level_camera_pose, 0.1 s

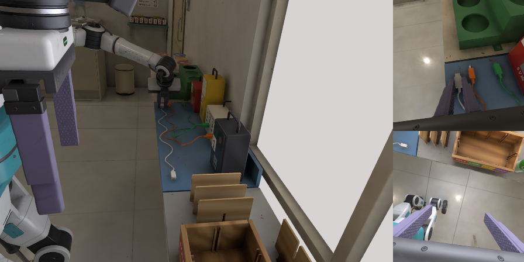R -155 209 283, 0 100 0, 25 0 -97, 128. L -117 471 1140, -10 82 56, 98 0 17, 17. Base. Camera 488, 4 46 89, 100 -8 0
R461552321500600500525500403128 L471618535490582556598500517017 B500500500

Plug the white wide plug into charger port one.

L470612534494582557599500511000
